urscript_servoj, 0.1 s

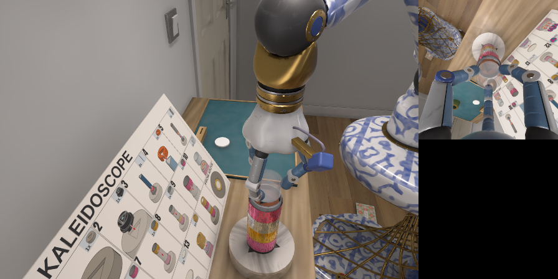R joints -57 36 17 67 -10 79 45, 272 505 1034, 0 0 -100, 88 48 0, 42, tips 0 -27 146, 25 16 146, -26 15 146. Torso joints 499. Base. Camera 158 806 1364, 49 -63 -61, -81 -58 -5
servoj([-1.0027, 0.6227, 0.2972, 1.1638, -0.1771, 1.3744, 0.7779])
rq_move(180)
set_thumb([0.000, -0.027, 0.146])
set_index([0.025, 0.016, 0.146])
set_middle([-0.026, 0.015, 0.146])
set_torso([0.499])
set_base([0.000, 0.000, 0.0000])

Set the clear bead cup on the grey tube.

servoj([-1.0015, 0.6263, 0.2963, 1.1837, -0.1776, 1.3506, 0.7796])
rq_move(206)
set_thumb([0.000, -0.016, 0.142])
set_index([0.009, 0.007, 0.139])
set_middle([-0.010, 0.007, 0.139])
